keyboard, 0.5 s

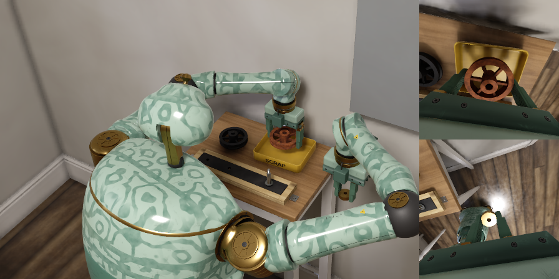R 243 1142 1086, -1 100 0, 80 0 -59, 29. L 119 1228 1417, 0 100 -1, 80 0 -60, 92. Base. Camera 1294, -6 65 76, 100 9 0

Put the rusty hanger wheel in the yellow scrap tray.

R> x10 L> d1 f23 l1 x12
